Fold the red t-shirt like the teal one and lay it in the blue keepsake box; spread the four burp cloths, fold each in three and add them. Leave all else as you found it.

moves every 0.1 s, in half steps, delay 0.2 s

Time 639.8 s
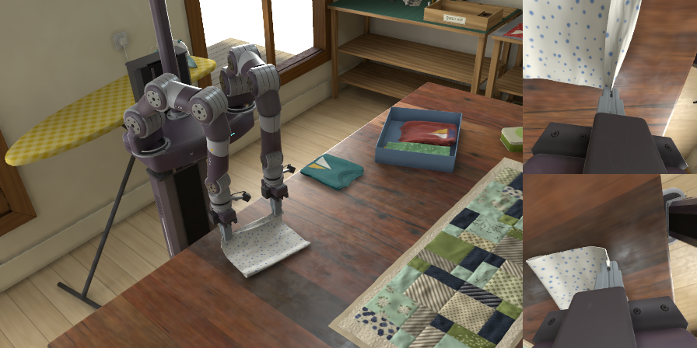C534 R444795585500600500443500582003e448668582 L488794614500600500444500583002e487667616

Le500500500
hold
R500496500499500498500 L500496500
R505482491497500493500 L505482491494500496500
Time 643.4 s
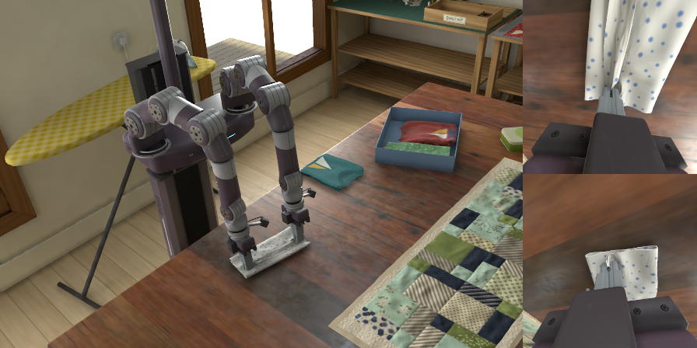C534 R463804557507600495444508582003e446678571 L507803587504600492444509582002e493681613

R505498491504500505512 L504500494506500504506
R505498491 L506498493
R504498494500500500507 L506498493499500498507
R505498496 L504500494
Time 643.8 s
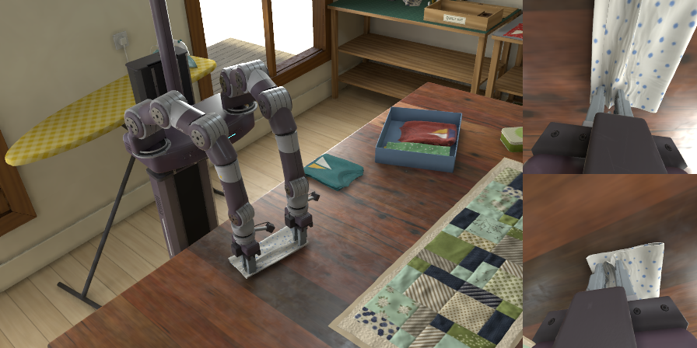C534 R464805556500600500444500583021e447680570 L507803586500600500444500583020e494683612

R504498494500500500507 L502500495500500500507
R504498494 L502498495
R503498497498500501507 L504498494498500501507
R503498497 L504498494
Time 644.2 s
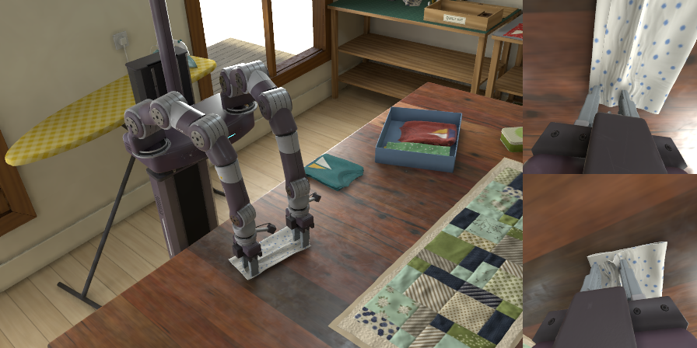C534 R465805554500600500444500583035e446681569 L508803584500600500444500583034e494684612

R504496494 L505496496
R504486494 L504486494
R504476494500500500497 L506476493500500500497
R506470493500500500509 L506472493
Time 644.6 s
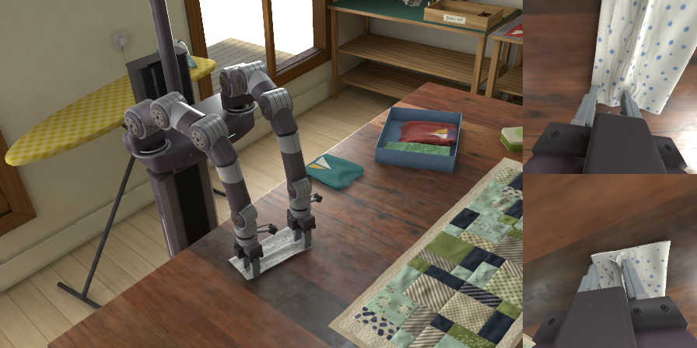C534 R466804553500600500444500583042e447680569 L509802583500600500444500583041e495684612

R506472493 L504474494
R505474491 L505474491
R505478491 L505478491
R504486494 L504486494
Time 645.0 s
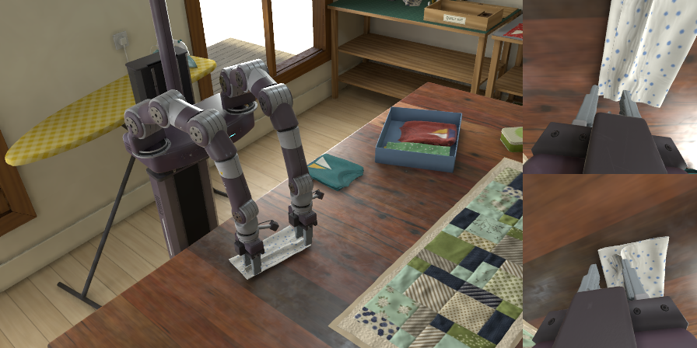C534 R467798551500600500444500583041e446676569 L511797581500600500444500583038e495680612

hold
hold
R499498503
R497500503500500500508 L496500502500500500510
R494516511503500501500 L481516497503500501500
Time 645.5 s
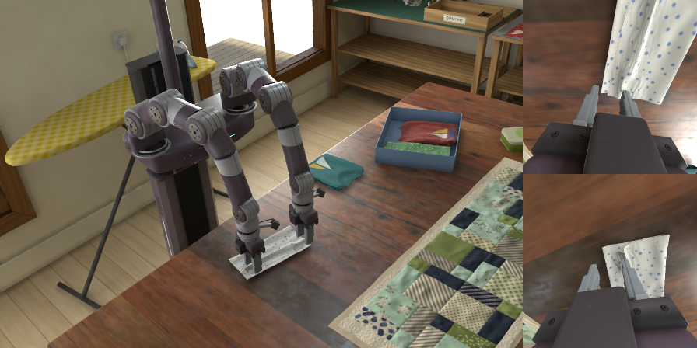C534 R468797550500600500444500583041e446675569 L511795580500600500444500583038e495679612

R493530519506500504500 L468530492506500504500
R493532514 L473532494
R496524506 L488524499
R499518503 L496518502
